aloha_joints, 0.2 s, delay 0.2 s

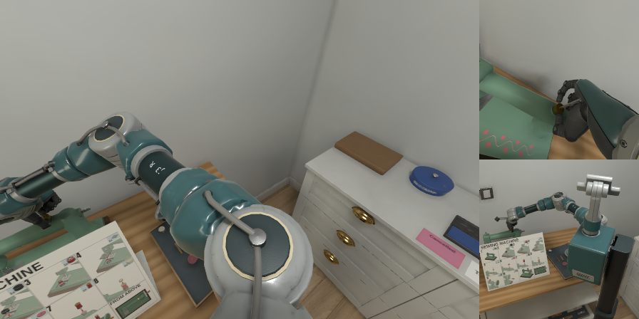R joints 87 37 -109 67 54 -67 93, 700 -308 200, 1 -3 -100, 66 -75 3, 12, tips 12 28 107, 25 65 109, 7 45 69, -10 42 62, -21 40 56. Torso joints 785. Base. Head -80 43. Camera 69 -86 752, 12 -72 -68, -99 -17 0
[1.518, 0.654, -1.910, 1.166, 0.951, -1.164, 1.621, 0.12, 0.012, 0.028, 0.107, 0.025, 0.065, 0.109, 0.007, 0.045, 0.069, -0.010, 0.042, 0.062, -0.021, 0.040, 0.056, 0.785, 0.000, 0.000, 0.000, -1.398, 0.745]

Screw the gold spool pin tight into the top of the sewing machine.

[1.518, 0.655, -1.910, 1.166, 0.951, -1.165, 1.621, 0.00, 0.011, 0.039, 0.105, 0.025, 0.053, 0.106, 0.007, 0.045, 0.069, -0.010, 0.042, 0.062, -0.021, 0.040, 0.056, 0.785, 0.000, 0.000, 0.000, -1.398, 0.745]
